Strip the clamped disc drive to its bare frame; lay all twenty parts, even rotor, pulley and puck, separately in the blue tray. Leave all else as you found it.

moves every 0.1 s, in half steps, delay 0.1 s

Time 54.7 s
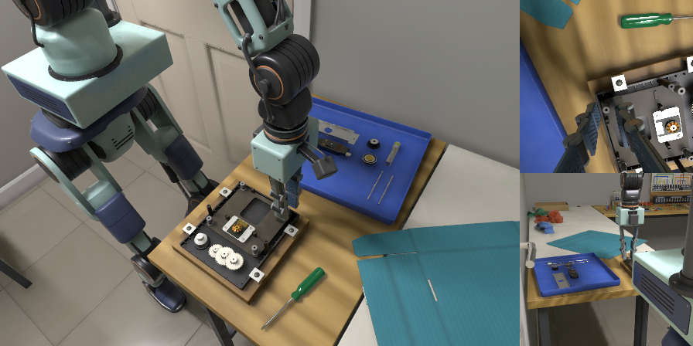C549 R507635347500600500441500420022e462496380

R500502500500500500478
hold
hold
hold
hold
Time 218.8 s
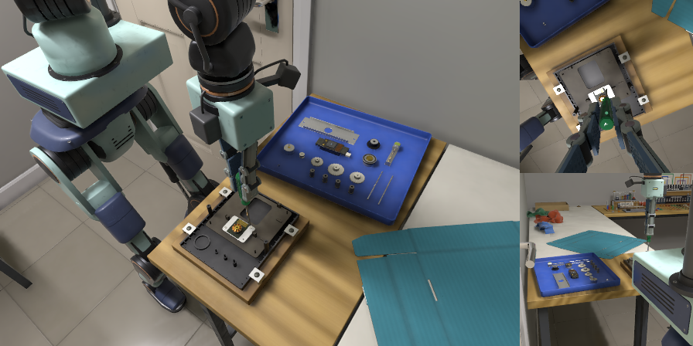C549 R490609339500600500560500420016e427484369

R500500500500620500500e518494522
R502500500500618500500
R502498500500618500500
R500498502500618500500
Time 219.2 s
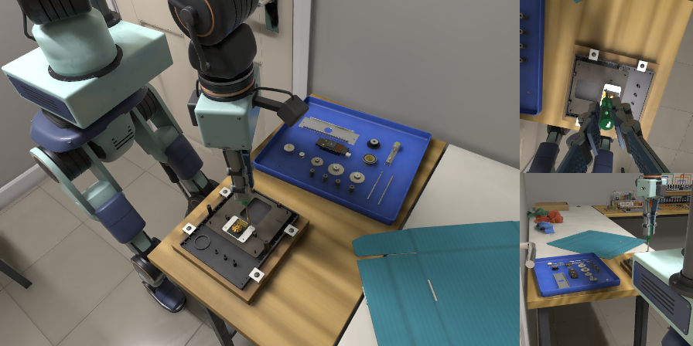C549 R490609339500600500474500403016e432482374

R500500500500620500500
R500502500500618498500
R500500500500618498500
R500500500500618500500
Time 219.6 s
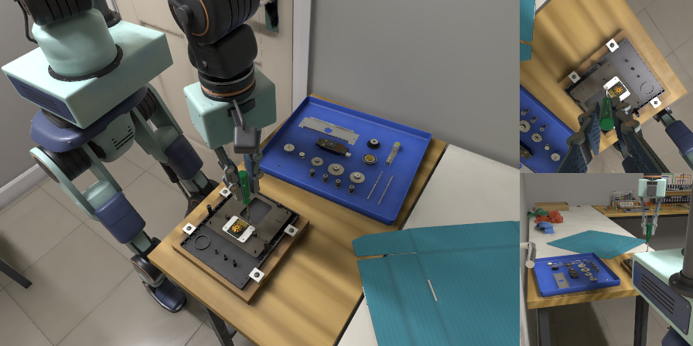C549 R490609339500600500409500459016e436481379

R500500500500620500500
R500502500500620500500e516500515
R500502500500620500500
R498502499500620500500
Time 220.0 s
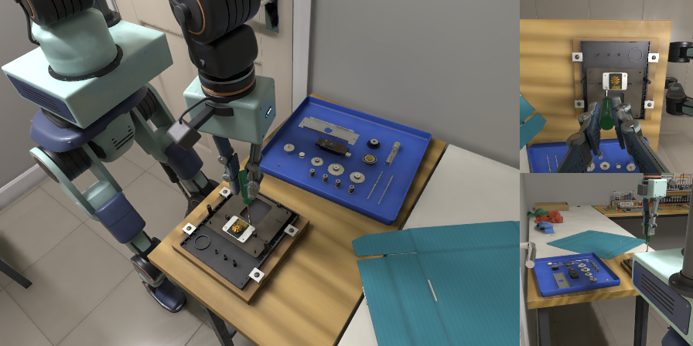C549 R490609339500600500411500546016e440481383

R500502500500620500500
R500500500500618498500
R500500500500612498500
R500500500500570500500
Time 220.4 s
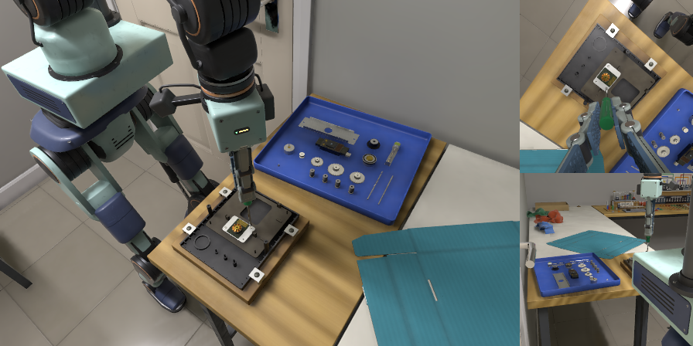C549 R490609339500600500480500598016e444481387

R500500500500526502500
hold
hold
R500502500500512498500
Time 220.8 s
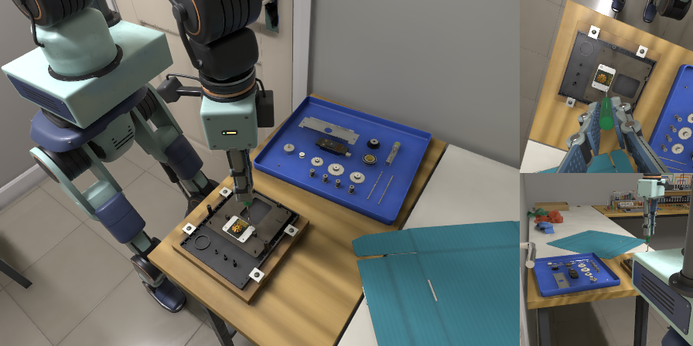C549 R490609339499600500501500600016e446482389

R500504500500522498500
R500504500500516500500
R498506500
hold
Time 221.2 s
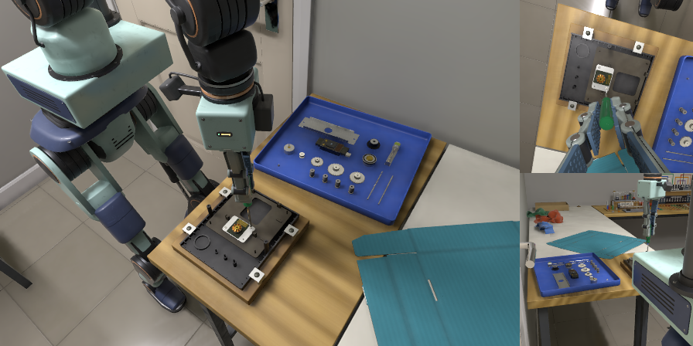C549 R490610339500600500512500599016e446482389

hold
R500504500
hold
hold
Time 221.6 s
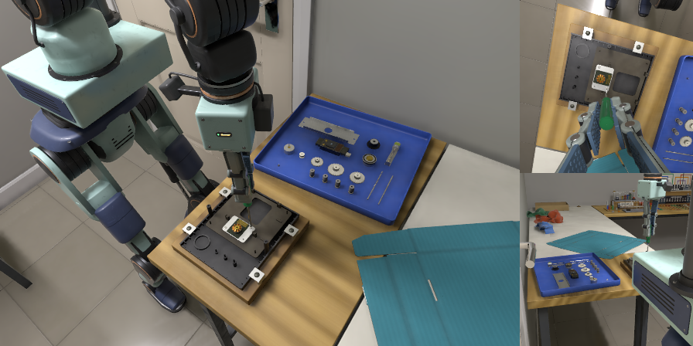C549 R490610339500600500512500599016e446482389

R498502500500500500500
R498500500
hold
R499502502
R500502502
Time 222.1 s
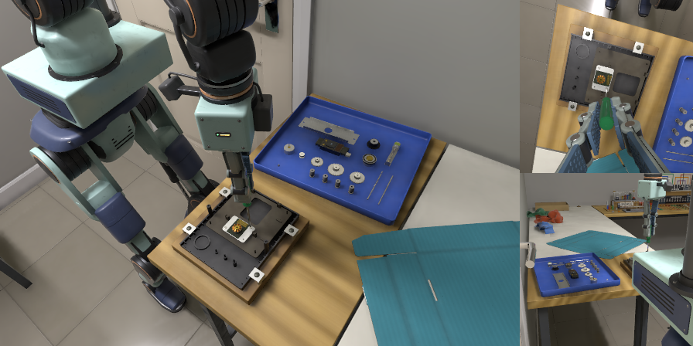C549 R490610339500600500512500599016e446482389

R500502500
hold
hold
hold
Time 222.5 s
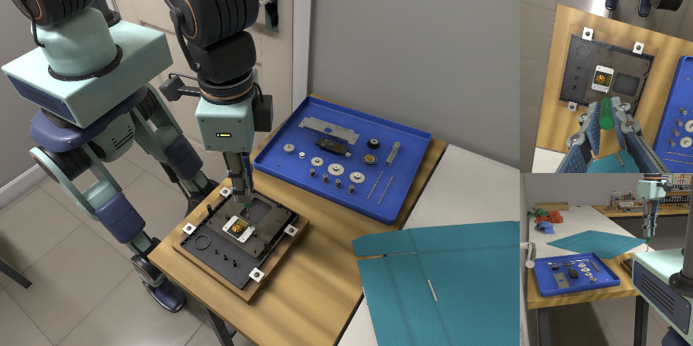C549 R490610339500600500512500599016e446482389

R500504500500482500500
R500506500500460500500
R502506500500426500500
R502506500500398502500
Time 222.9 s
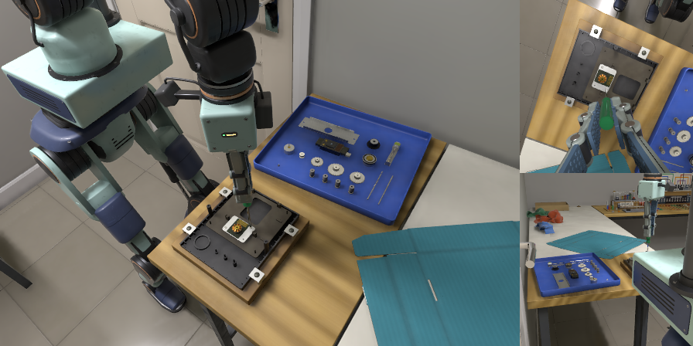C549 R490610339500600500491500600016e446482389

R500506500500384502500e479500474
R500506500500380500500
R498506500502382500500
R500506502500378500500
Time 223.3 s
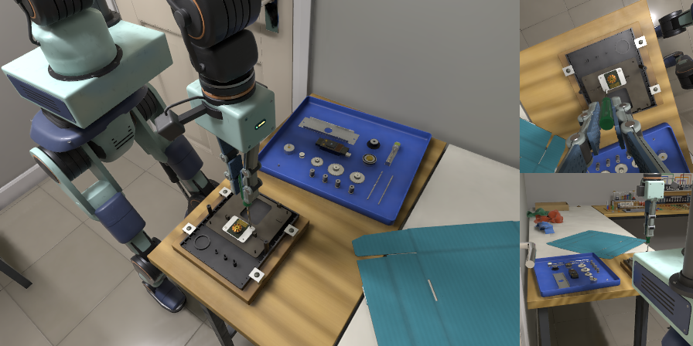C549 R490610339500600500419500558016e442482384

R500506502500382502500
R500506502500380502500
R500506500502380500500
R498506500502380500500
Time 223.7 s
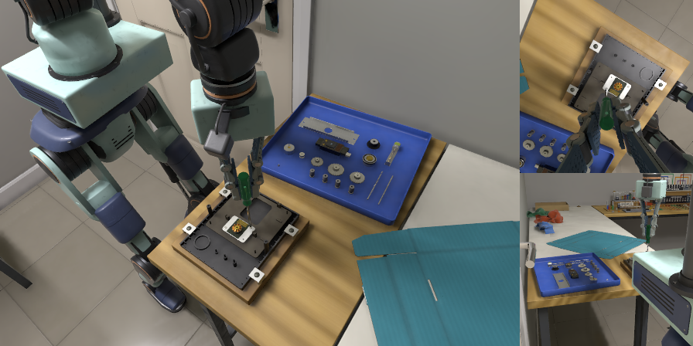C549 R490610339500600500404499474016e438482380

R498506500500382500500
R500506502500380500500e476506471
R500506500500380502500
R500506500500380502500
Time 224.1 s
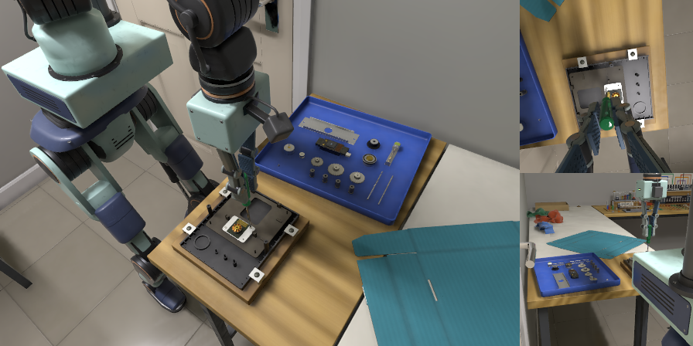C549 R490610339500600499459499409016e434482375

R498506500502380500500
R498506500502382500500
R498506500500380500500
R500506502500378502500e475514465
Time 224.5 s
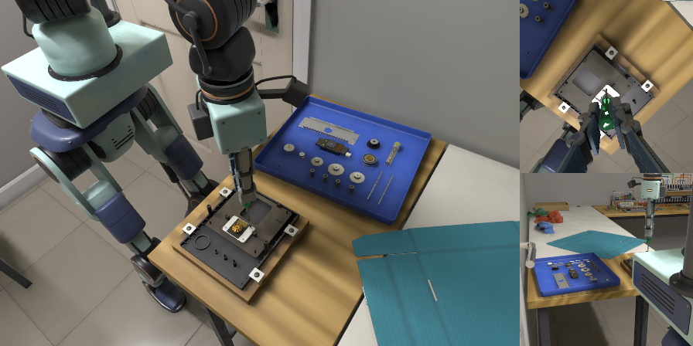C549 R490610339500600500545500411016e429484370

R500506500500380502500
R498506500502382501500
R498506500502380500500
R498504500502388500500
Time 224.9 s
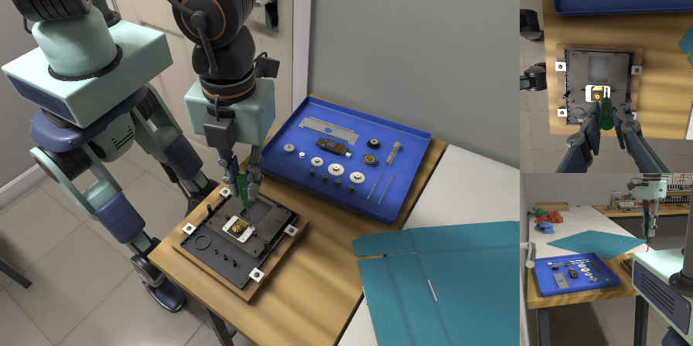C549 R490610339500600500598500479016e424486363

R500498500500430500500
R500490500500484500500
R500490500500544500500
R500496500500594500500
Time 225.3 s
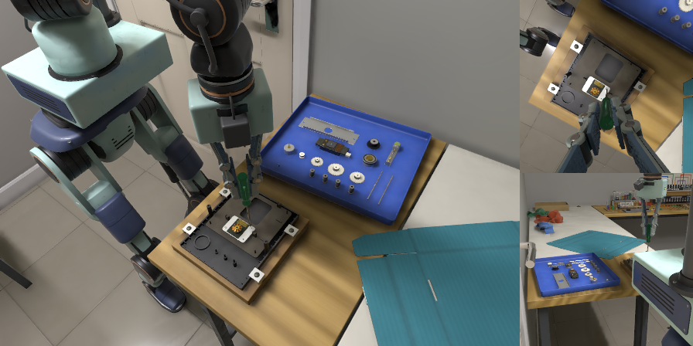C549 R490609339500600500599500514016e420488360

R500500500500616500500
R500498500500616500500e521488526
R500498500500620500500
R502500500500620500500
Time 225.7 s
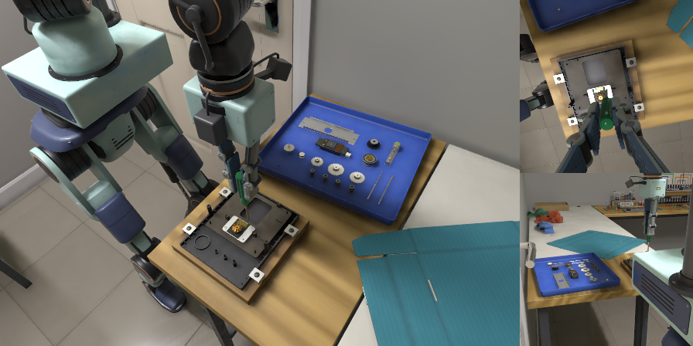C549 R490608339500600500576500435016e425485366

R502500501500620500500
R500500500500618498500
R500500500500618498500
R500500500500620500500
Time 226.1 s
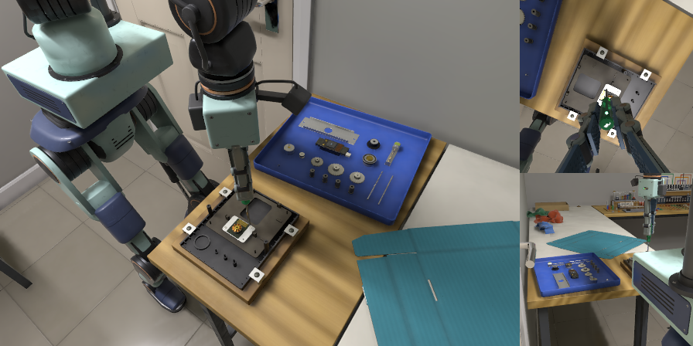C549 R490609339500600500497500400016e430483372

R500500500500620500500
R500500500500618500500
R500500500500622498500
R502500500500620498500
